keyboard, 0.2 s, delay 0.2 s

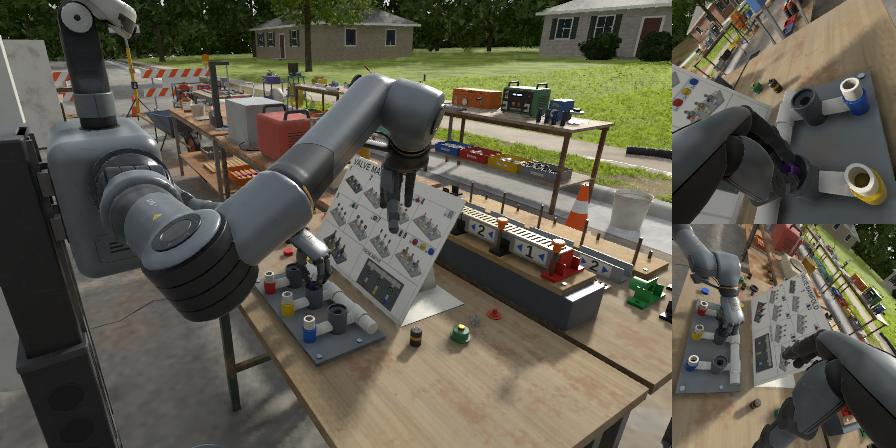R 100 275 700, 0 100 0, 6 0 100, 96, tips 17 -13 122, 29 106 123, 6 107 125, -18 107 121. L -63 575 970, 0 100 2, -91 -1 42, 11, tips 16 -31 123, 25 -59 125, 6 -59 125, -13 -42 59. Base. Camera 665, 0 39 92, 100 0 0

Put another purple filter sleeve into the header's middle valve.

L> x11
